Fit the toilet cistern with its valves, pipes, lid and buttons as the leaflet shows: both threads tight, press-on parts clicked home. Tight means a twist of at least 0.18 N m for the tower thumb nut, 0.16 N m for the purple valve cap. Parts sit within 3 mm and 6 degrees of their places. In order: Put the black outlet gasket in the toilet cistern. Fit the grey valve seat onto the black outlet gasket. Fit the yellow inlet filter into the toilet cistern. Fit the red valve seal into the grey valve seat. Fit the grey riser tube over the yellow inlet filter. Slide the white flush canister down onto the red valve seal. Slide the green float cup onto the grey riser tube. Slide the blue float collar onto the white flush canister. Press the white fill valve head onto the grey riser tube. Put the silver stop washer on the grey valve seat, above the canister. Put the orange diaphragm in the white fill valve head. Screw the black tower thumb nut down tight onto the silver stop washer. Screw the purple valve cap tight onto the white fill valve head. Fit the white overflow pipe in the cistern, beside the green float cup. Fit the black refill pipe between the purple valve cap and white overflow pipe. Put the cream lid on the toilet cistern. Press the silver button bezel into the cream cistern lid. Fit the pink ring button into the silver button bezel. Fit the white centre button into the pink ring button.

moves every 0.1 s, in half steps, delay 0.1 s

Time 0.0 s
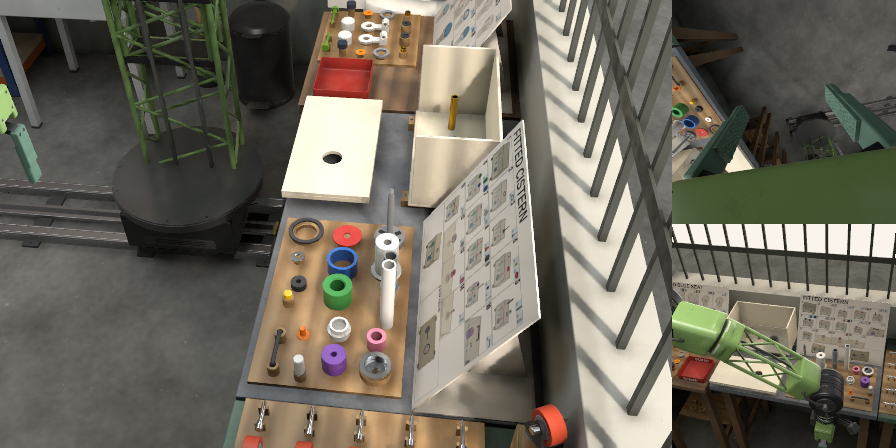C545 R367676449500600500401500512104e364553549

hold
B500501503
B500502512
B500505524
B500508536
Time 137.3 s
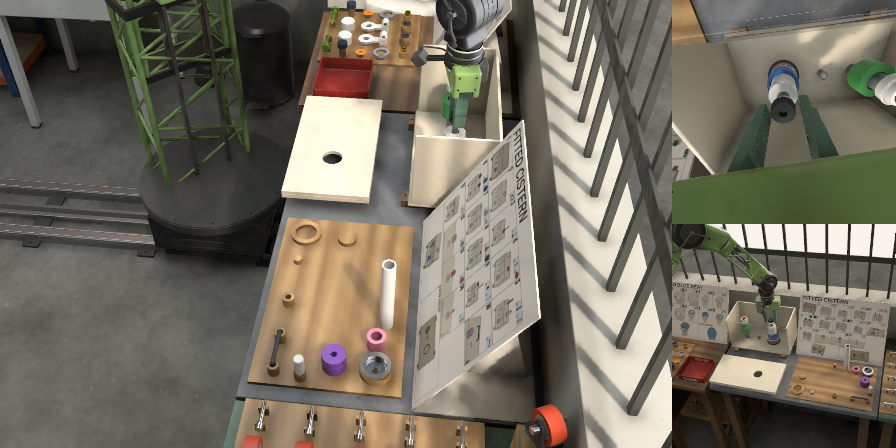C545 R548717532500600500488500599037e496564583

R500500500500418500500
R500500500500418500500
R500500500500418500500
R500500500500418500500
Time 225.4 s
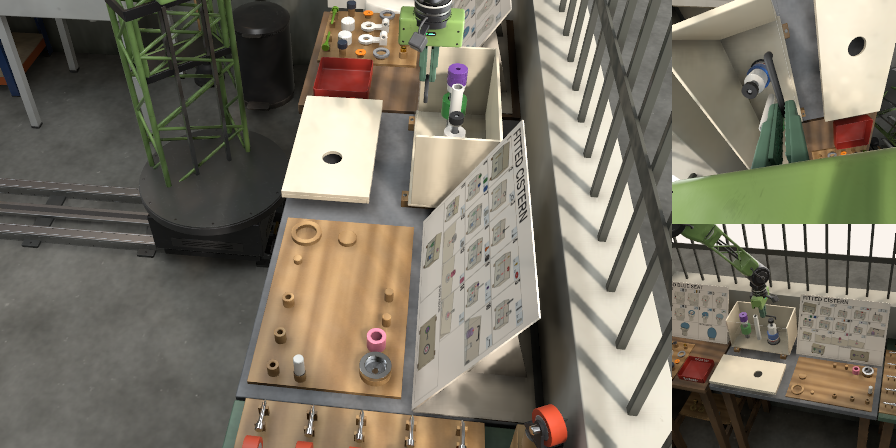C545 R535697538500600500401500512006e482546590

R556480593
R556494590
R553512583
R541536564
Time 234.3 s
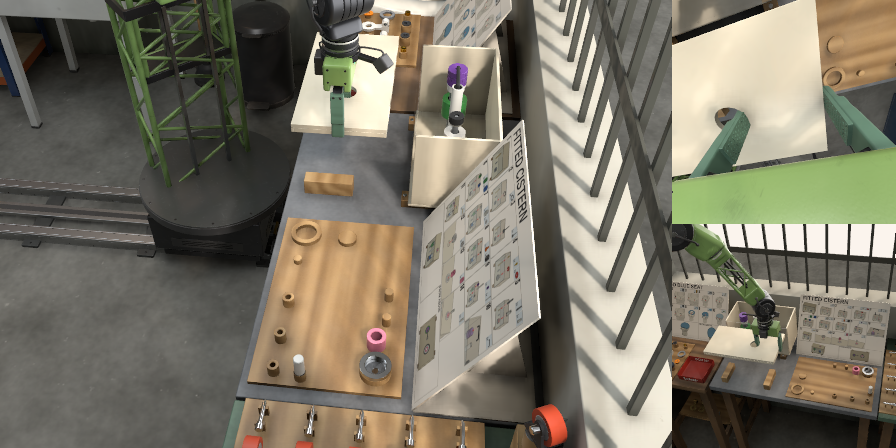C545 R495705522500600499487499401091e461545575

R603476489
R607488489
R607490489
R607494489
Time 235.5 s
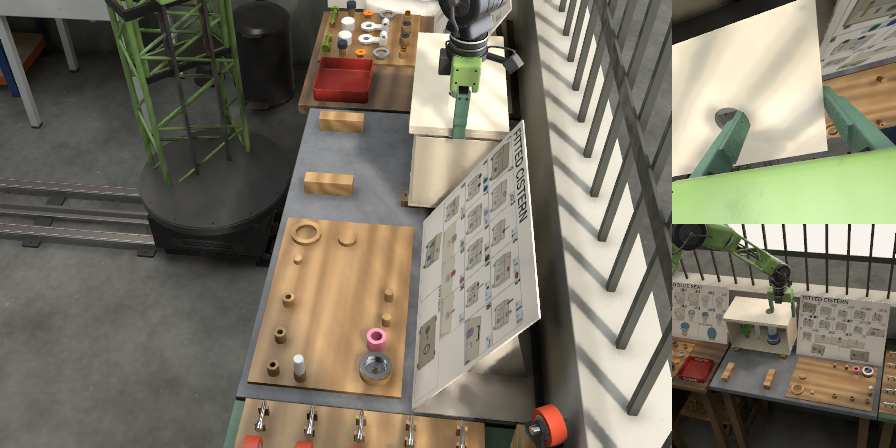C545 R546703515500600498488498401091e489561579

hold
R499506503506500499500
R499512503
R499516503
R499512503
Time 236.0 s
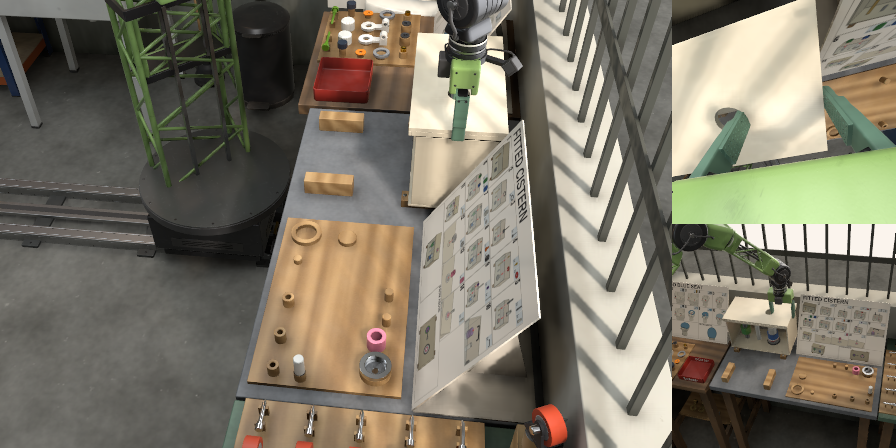C545 R546705515500600499488499401091e489562578

R501510502504498500500
R500510500
hold
R499500503
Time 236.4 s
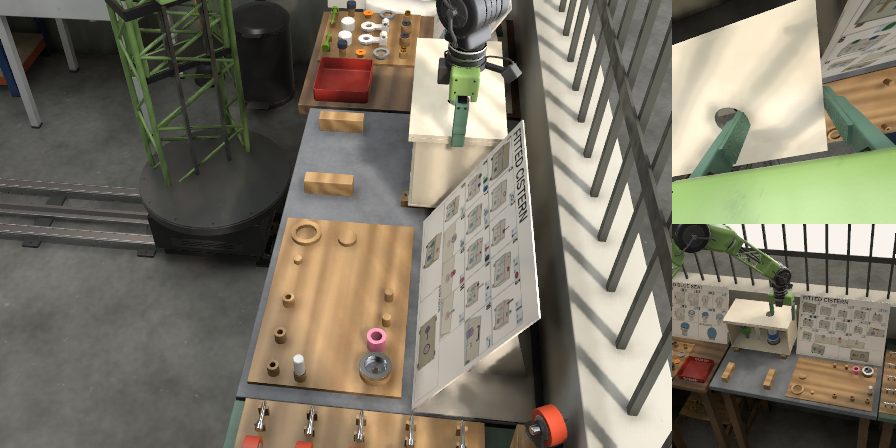C545 R546708515500600500488500401091e490564577

hold
hold
R500502500500500500511
hold
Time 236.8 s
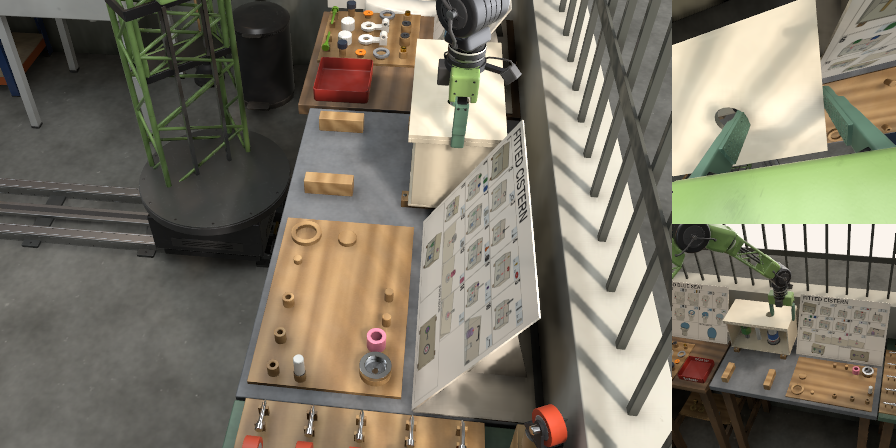C545 R546708515500600500488500401091e490564577

hold
R498500501
R498496501
R500474500
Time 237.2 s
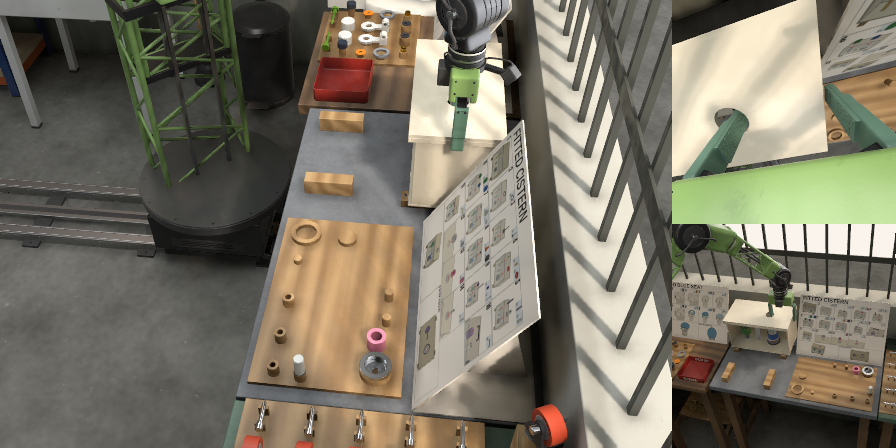C545 R546708516500600500488500401102e490564577

R501452497
R493436488500502500500
R488438473500506500463
R479460448500510500500
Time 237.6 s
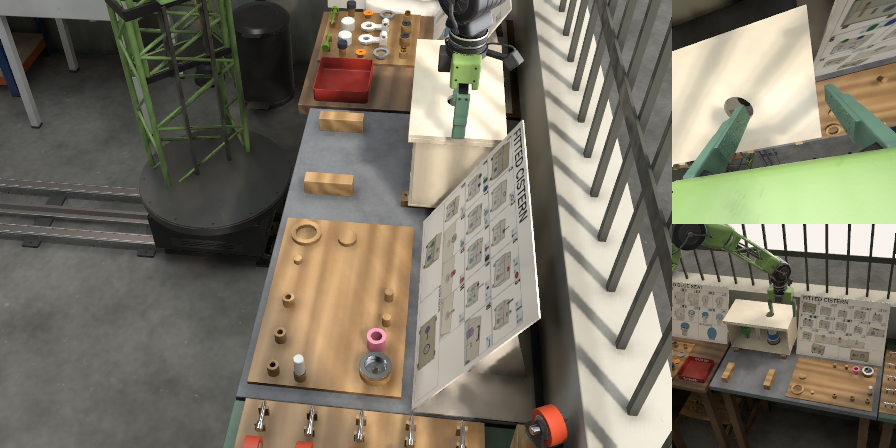C545 R546699515500600500488500401102e487560579

R472484425499512498500
R466512409499516498500
R462528402497518499500
R464538401497520499500
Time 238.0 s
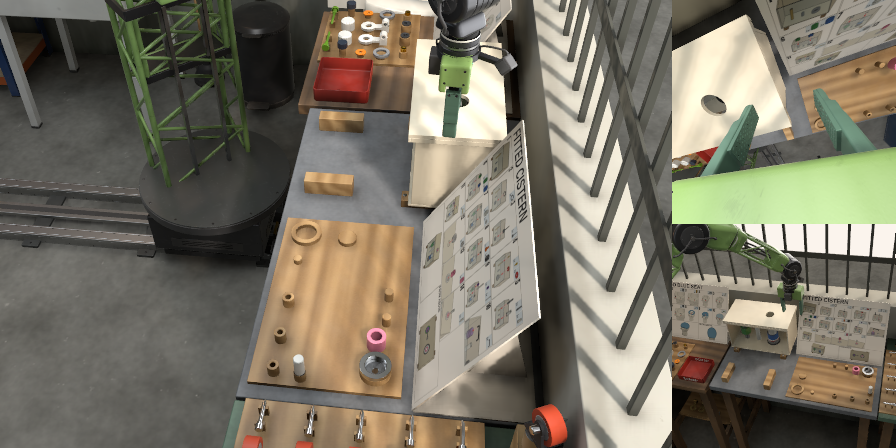C545 R540695500501600499478500402066e482562572

R463540404498522496500
R463542404498522496500
R462542402497522499500
R462542402497522499500
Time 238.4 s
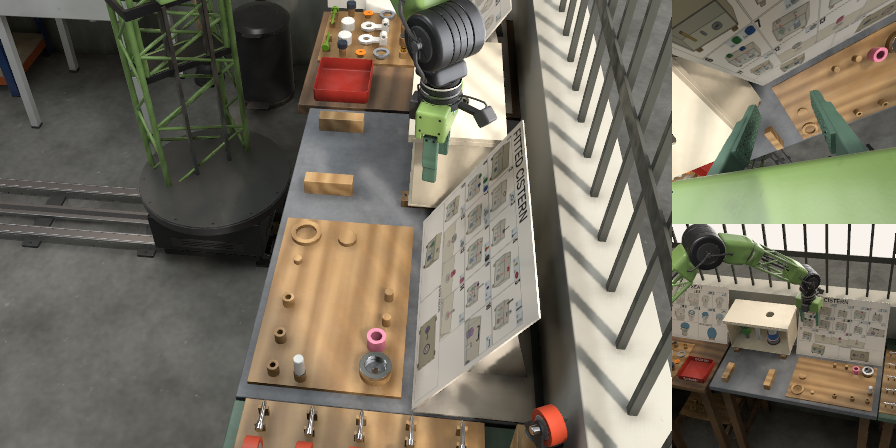C545 R531703479502600498463499407065e477574559

R463540404496522497500
R463542404498524496500
R463542404498524496500
R464542401496522497500
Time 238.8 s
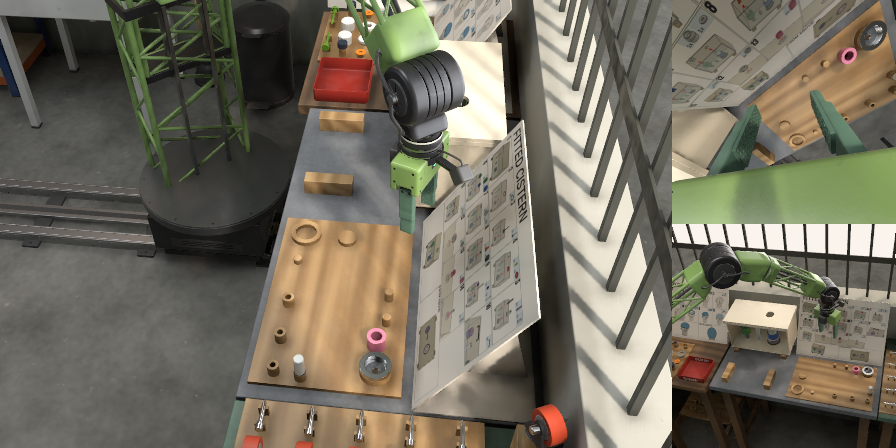C545 R523712457503600497448499415065e472590546

R463540404496522497500
R463542404498522496500
R463544404498520496500
R465546408499520498500
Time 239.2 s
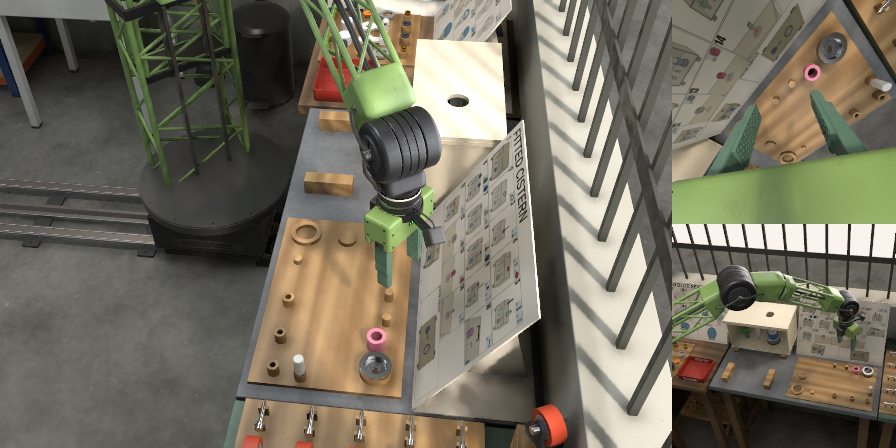C545 R515721436504600495434499425065e466609534

R468550413499518498500
R473560428496516497500
R480566445496514497500
R489558467499508498500
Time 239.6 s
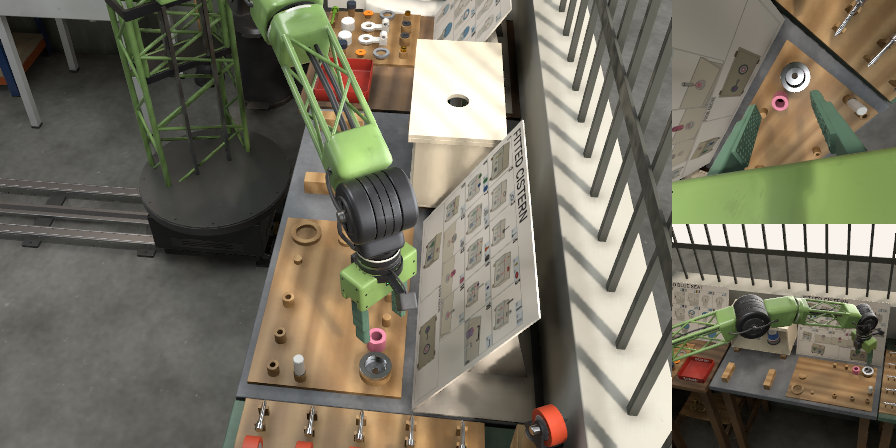C545 R508732418505600494424500435065e461637524

R496548484500504500500
R499526494
hold
hold
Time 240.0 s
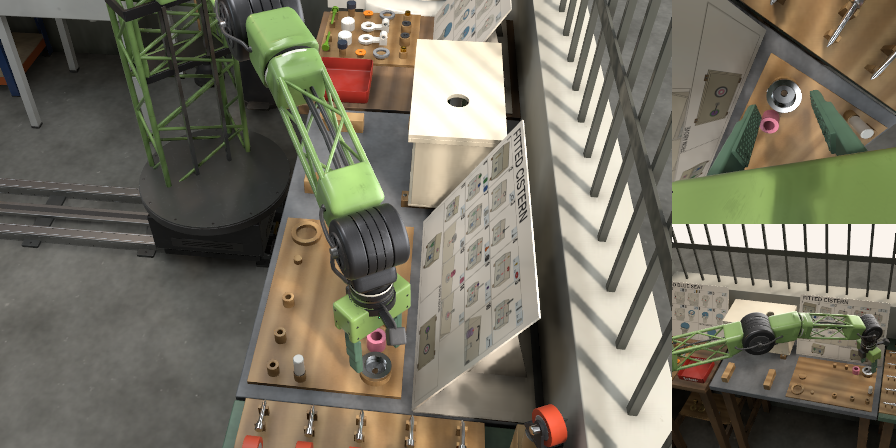C545 R506742413505600494421500438065e460654522

hold
R501518502
R501538502
R501542502
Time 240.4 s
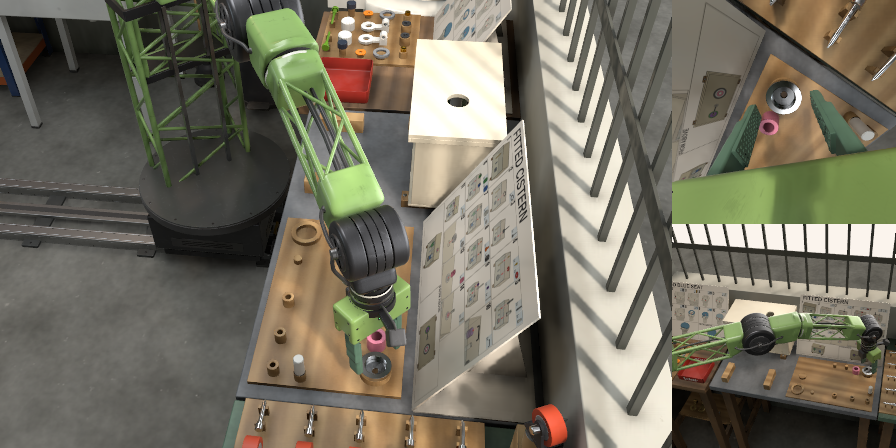C545 R506743413505600493421500438065e460654522

R500532500
R500518500
hold
hold
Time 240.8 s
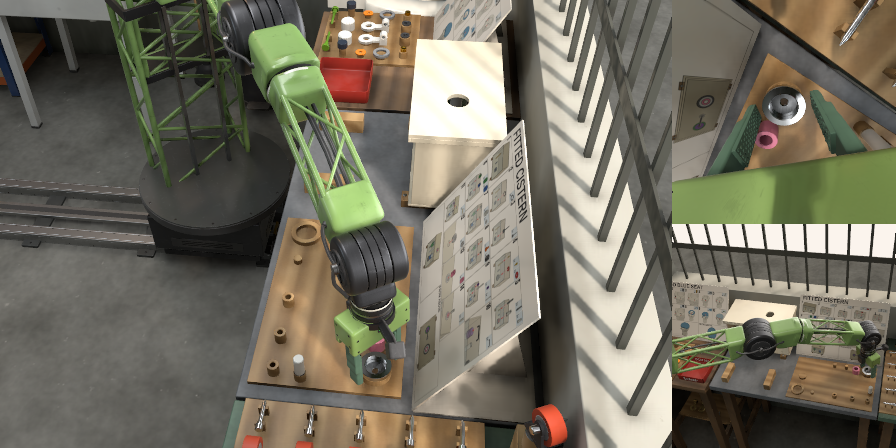C545 R506751414505600494421500438065e460660522

R500498500499500498474
hold
hold
hold
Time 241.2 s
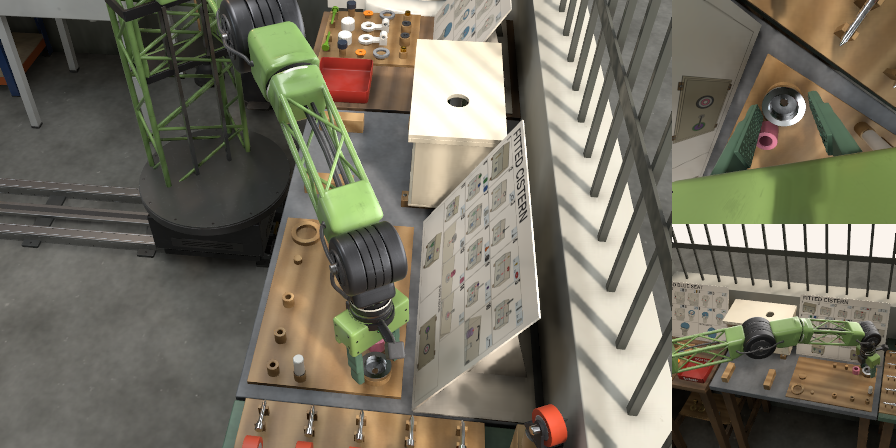C545 R506750414506600493421500438054e460659521

hold
hold
hold
hold
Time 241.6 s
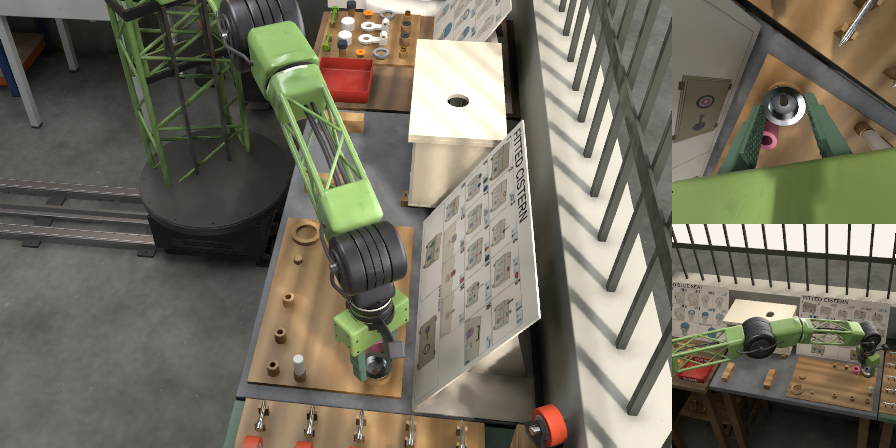C545 R506751414506600493421500438050e460658521

R500474500
R502448504
R505426518
R510426531
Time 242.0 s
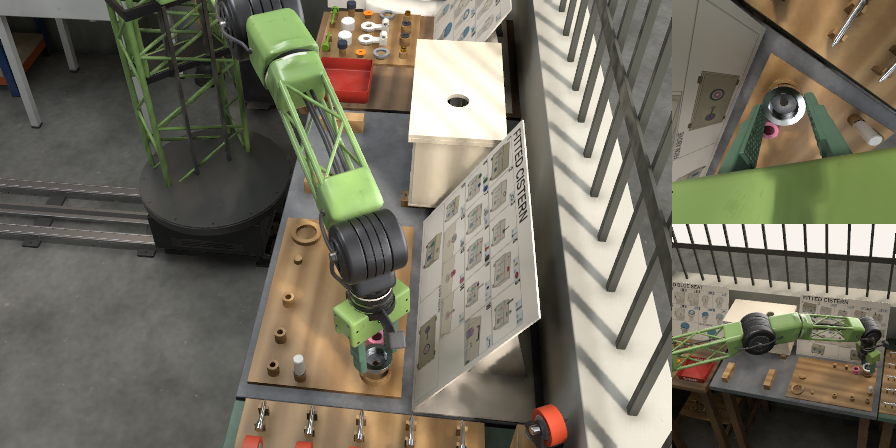C545 R506743414506600493421500438050e460653522

R515426546
R522434563
R528442575501500502500
R530448588
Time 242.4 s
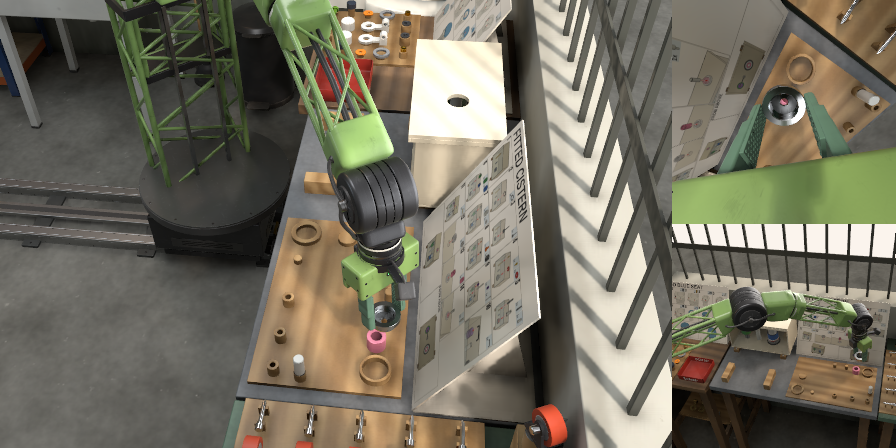C545 R510728426506600493421500438050e462626527

R531456594
R534458600
R534460600
R534460600
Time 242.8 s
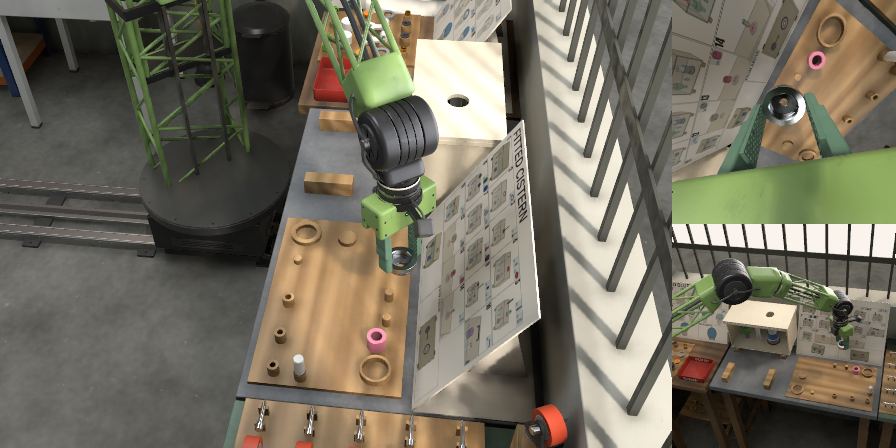C545 R518719446506600492421500438050e467600538

R533460598
R536460599
R535462597
R534460600
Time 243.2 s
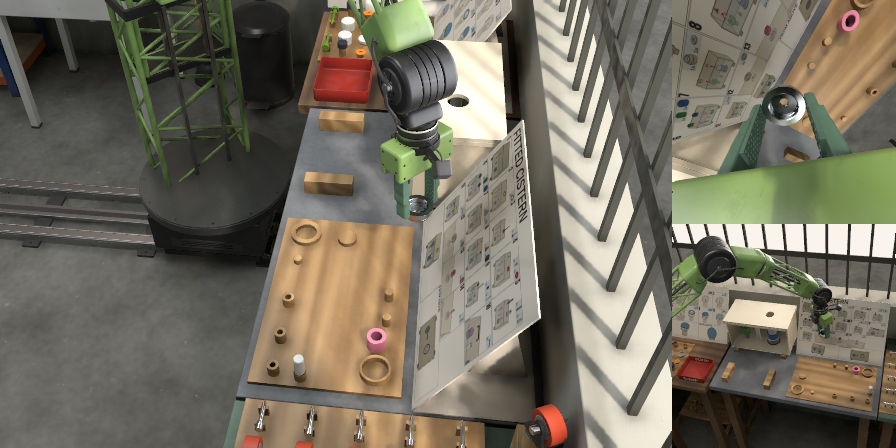C545 R525710468506600493421500438050e472581551

R534460600
R534460600
R535462597
R533462598
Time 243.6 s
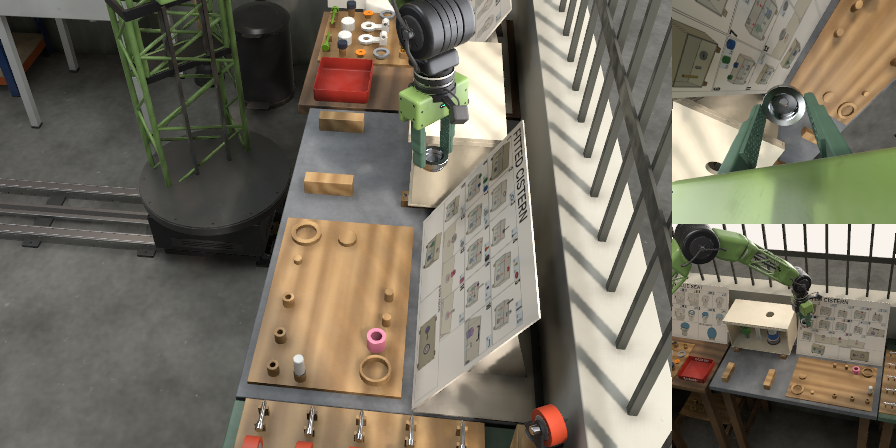C545 R533702489505600492421500438050e477567565

R534460600
R534460600
R533462598
R533468598
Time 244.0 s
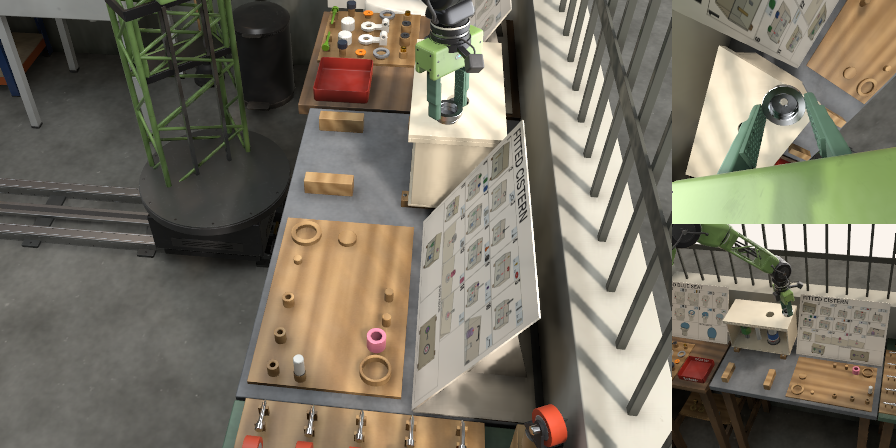C545 R540693511505600493421500438050e481554579

R532478591
R529500577
R521522557
R512534532
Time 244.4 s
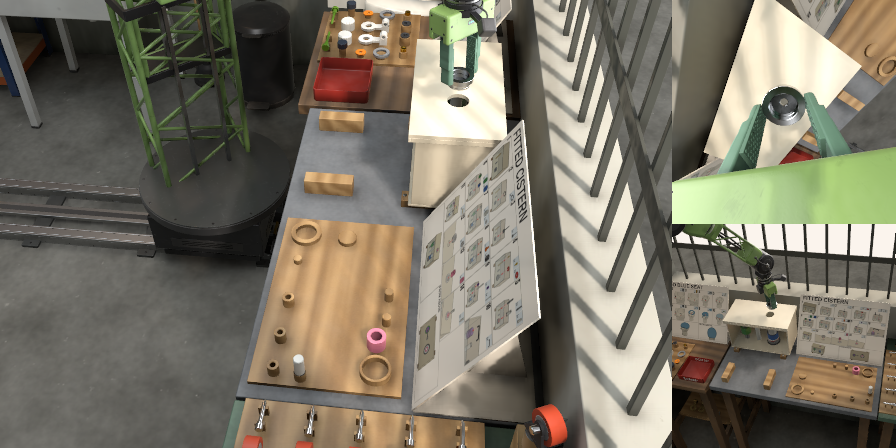C545 R547691529505600493421500438050e484547591

R505532513
R500520504
hold
R500498500499500498500
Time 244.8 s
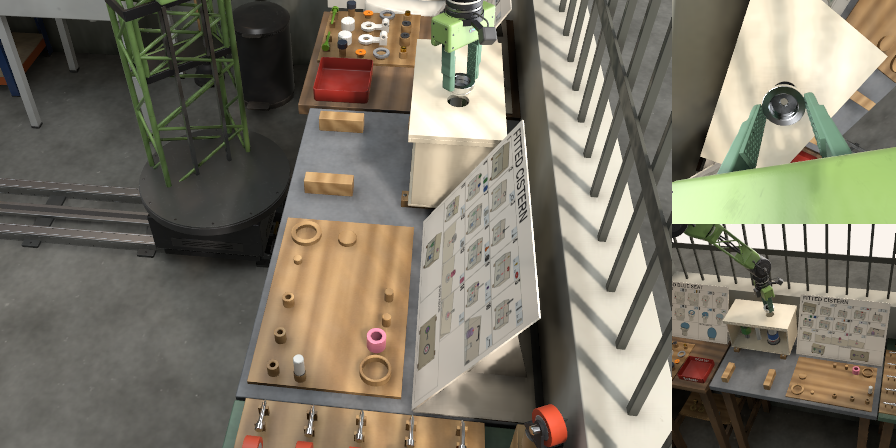C545 R548696532505600493421500438050e488549592

hold
hold
R499512498
R499524498
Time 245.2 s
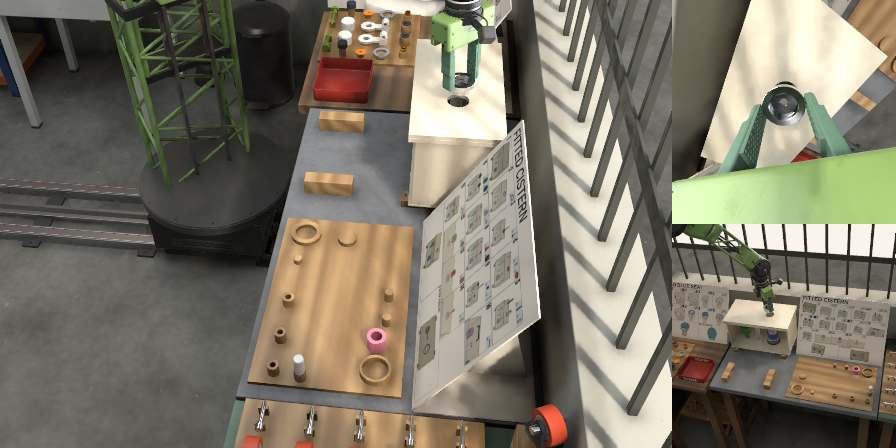C545 R548696532506600493421500438050e487549592

R499526498
R500520500
R500518500
R500520500
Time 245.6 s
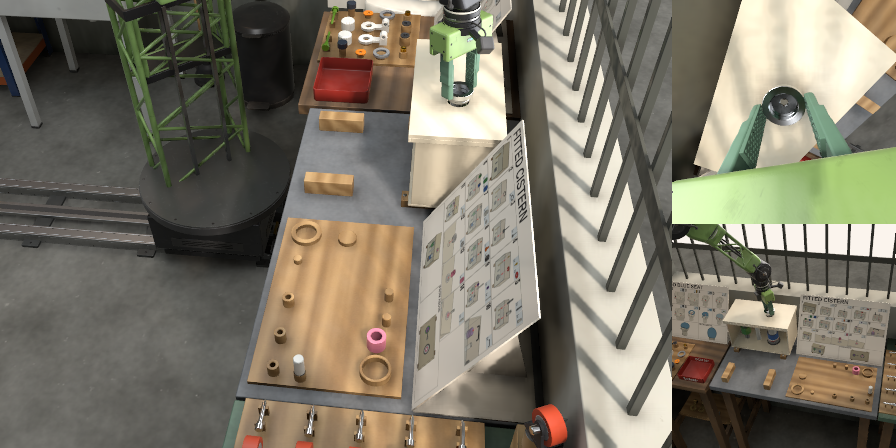C545 R548701532506600493421500438050e489551590

R500518500
R500514500
hold
hold
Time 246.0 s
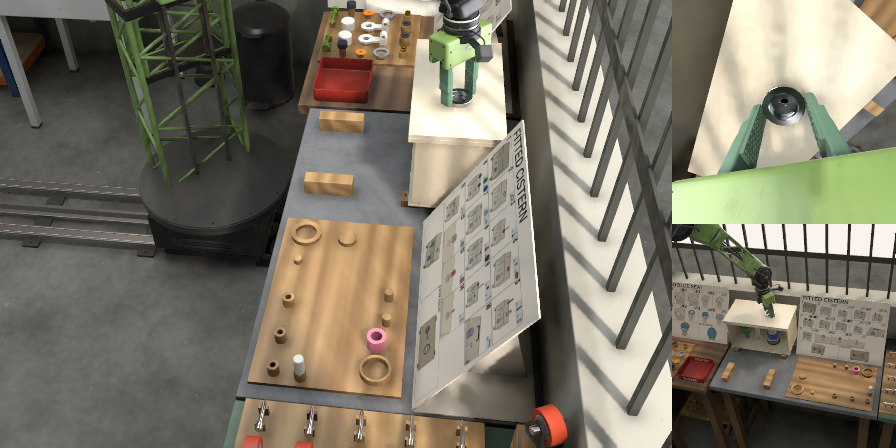C545 R548705532506600493421500438050e490554589

hold
R500502500
R500502500500500500510
hold
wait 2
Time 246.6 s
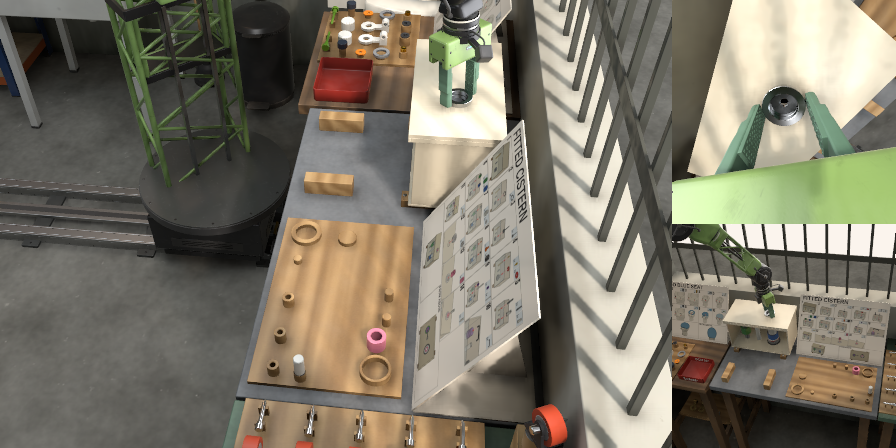C545 R548705532506600493421500438059e490554589

R500496500
R500486500
R500476500501500502500
R500476500508500507500
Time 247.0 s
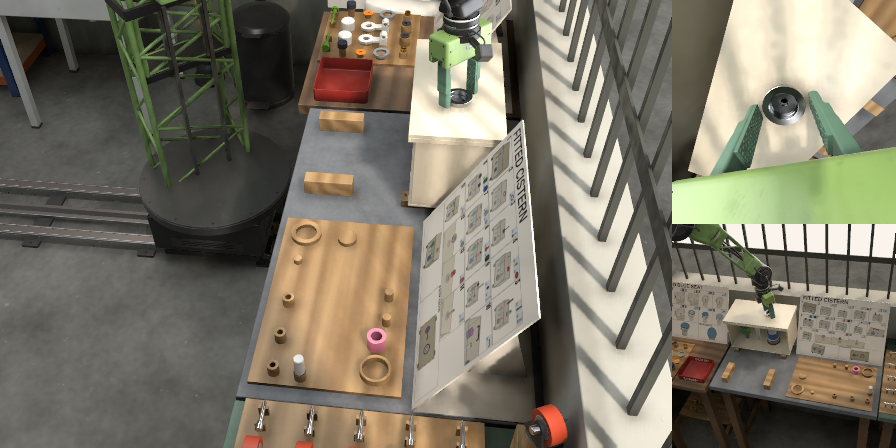C545 R548704532506600493421500438060e490553589

R500484500515500510500
R500494500511500508500
hold
hold
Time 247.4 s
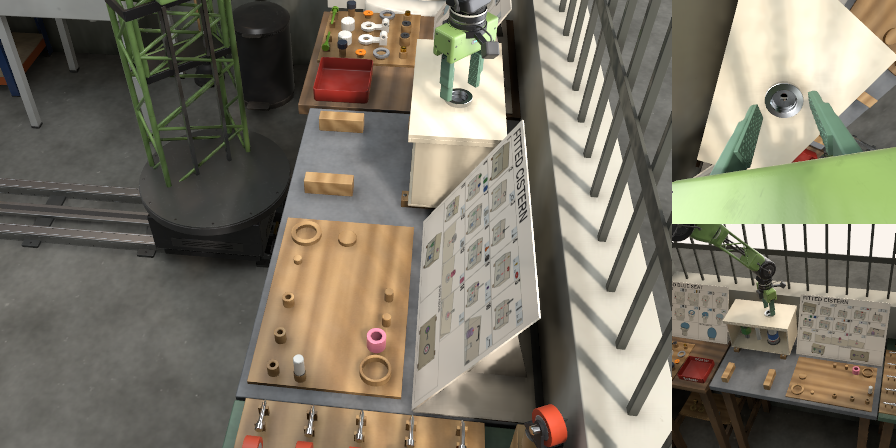C545 R548700532501600500421500438060e490554588

R499500498500500500471
hold
R500500500
hold
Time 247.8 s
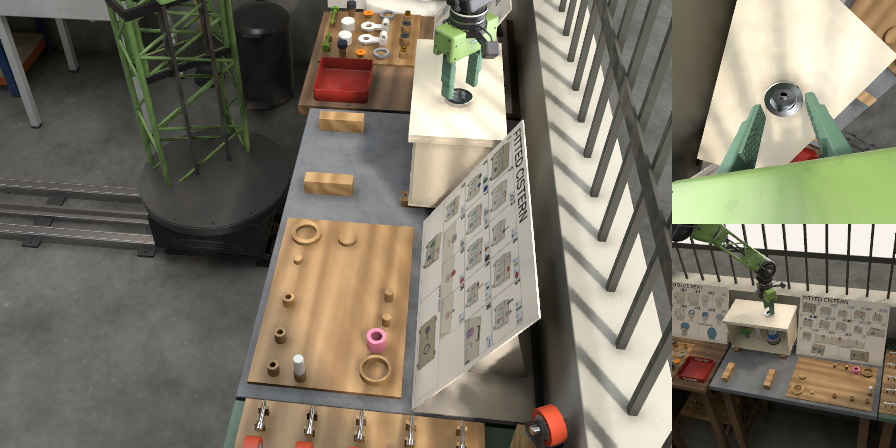C545 R548700532500600500421500438046e490554588

hold
hold
R500502500
R500514500
R500526500
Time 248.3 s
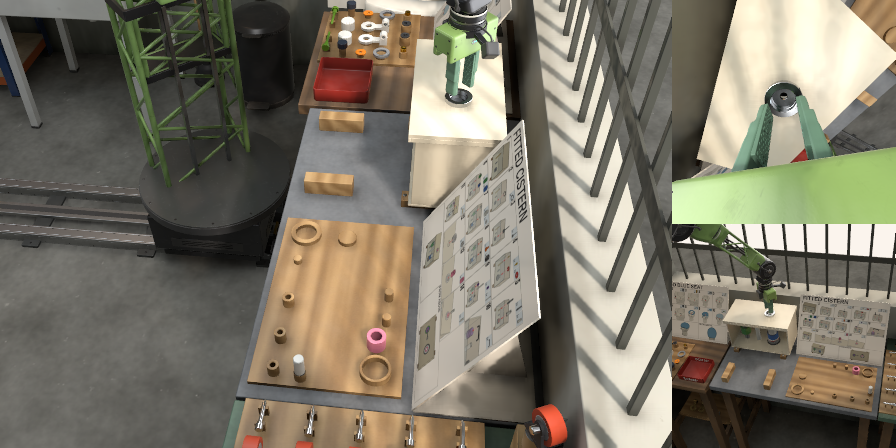C545 R548700532500600500421500438031e490554588

R500526500
R500520500
R500516500
R500522500
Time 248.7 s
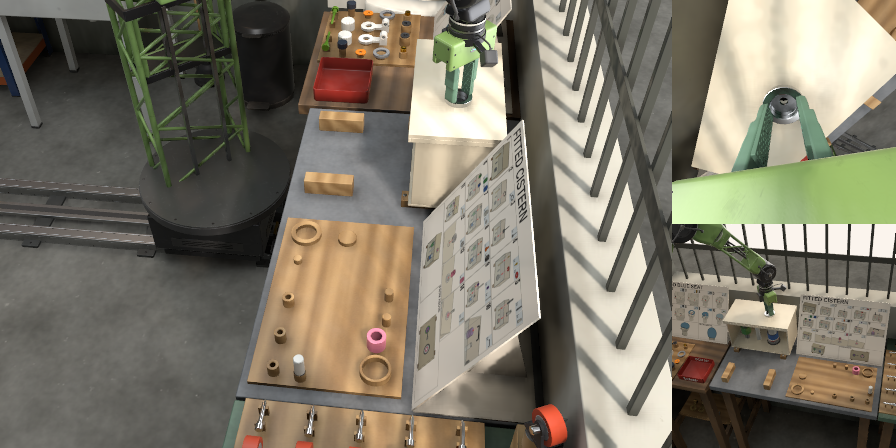C545 R548704532501600500421500438031e491556587

R500528500
R500532500
R500534500
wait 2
R500510500
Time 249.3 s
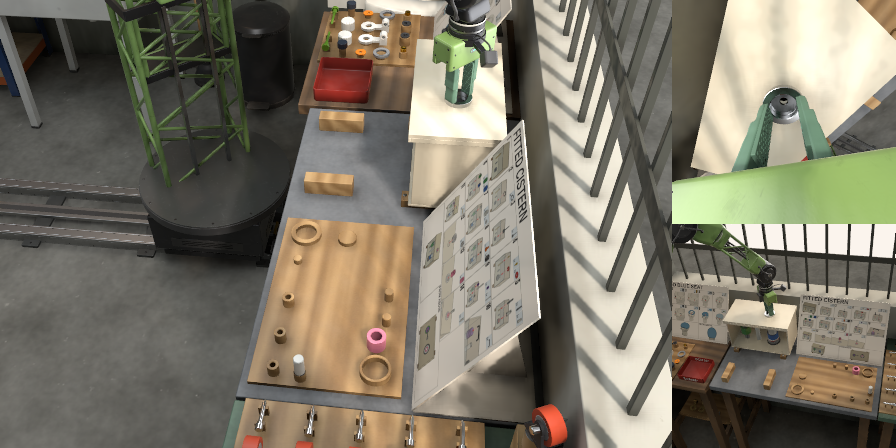C545 R548704532500600500421500438031e492556587

R499486498
R495458487
R488438473500502500514
R480454449500504500500
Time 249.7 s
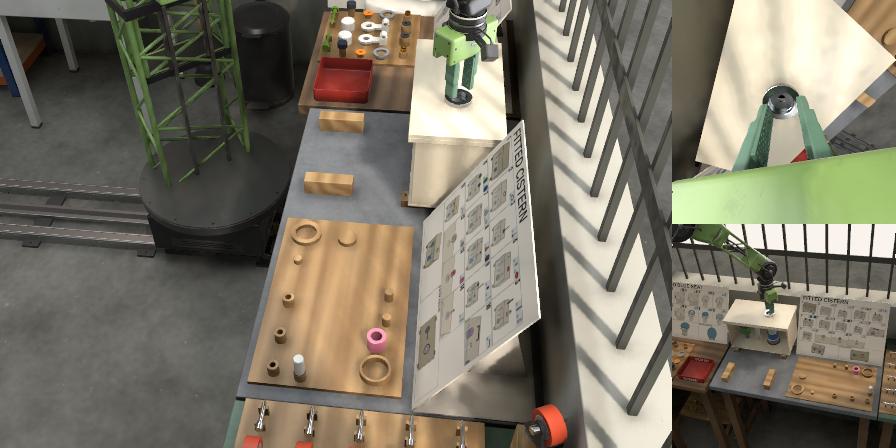C545 R547699530500600500421500438031e490554588

R473480428500504500500
R468506413500504500500
R465520408500506500500
R465530408500506500500
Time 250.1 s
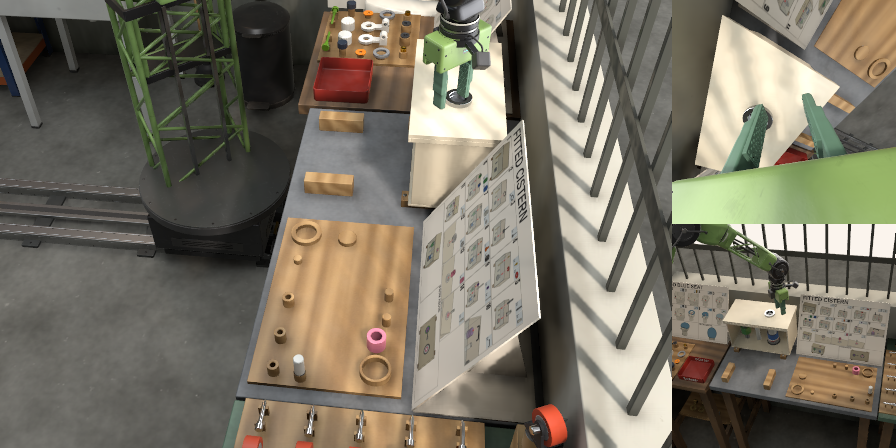C545 R541696514500600500419500441045e484555581

R465534408500506500500
R464534406500506500500
R462536407498508501500
R465536408497508499500
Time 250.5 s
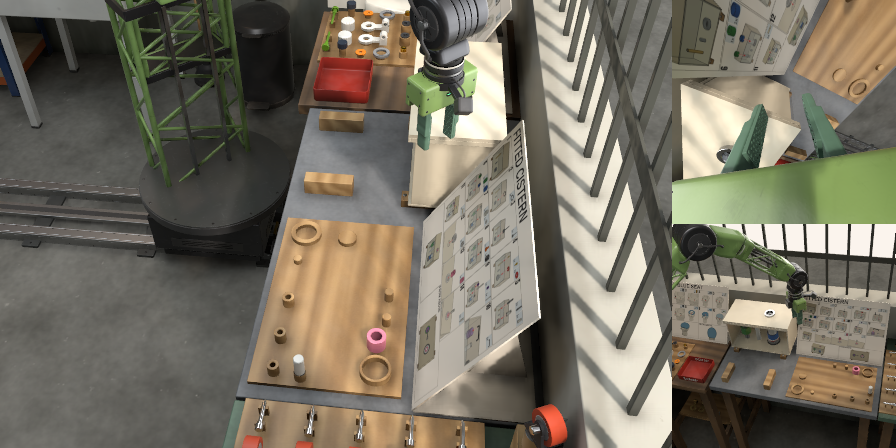C545 R533703494500600501416500445045e480566568

R465534408499508498500
R465534408500506500500
R465536408498506501500
R465534408498508501500
